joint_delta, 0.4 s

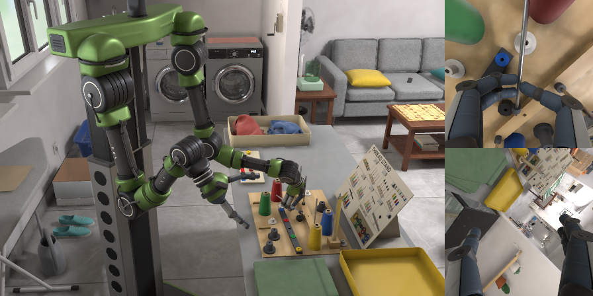R joints 6 5 138 4 -106 -76, 540 -169 1231, 62 61 -49, -20 73 65, 126, tips 0 -75 146, 12 74 147, -12 74 147. L joints 16 5 79 -39 -67 -117, 470 408 833, -10 4 -99, 34 94 0, 1, tips 0 9 129, 12 -9 130, -12 -9 130. Torso joints 763. Base. Camera 1007 -1124 1932, -45 77 -45, 87 50 0

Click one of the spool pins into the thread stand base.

Ri500500500m500500500 L497481620511410416499t500495498i500503498m500504498 B500500500
